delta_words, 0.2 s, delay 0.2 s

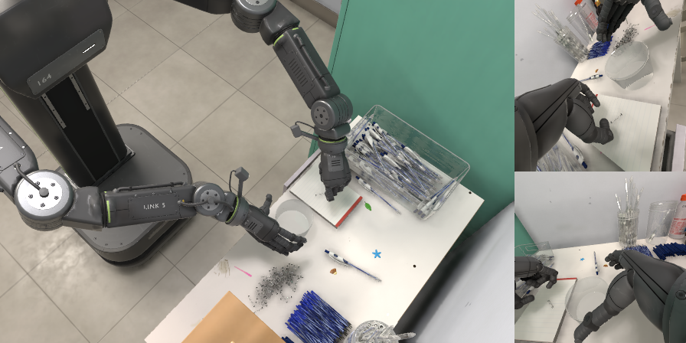R 75 941 384, 64 64 43, 56 0 -83, 81, tips 13 -25 95, 17 103 96, 3 103 97, -11 103 94, -25 102 74. L 172 976 477, 0 100 0, -17 0 99, 14, tips 14 -20 90, 14 -58 92, 5 -37 62, -8 -34 56, -18 -33 50. Camera 1027, 1 88 47, 100 -1 0

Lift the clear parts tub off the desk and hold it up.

R right 21 down 36 away 15 cw 1t500504502i500496503m500497502r500497502l501495505 L left 1 down 34 ccw 1 close 5t500497500i500504500m500500501r500499500l501500501
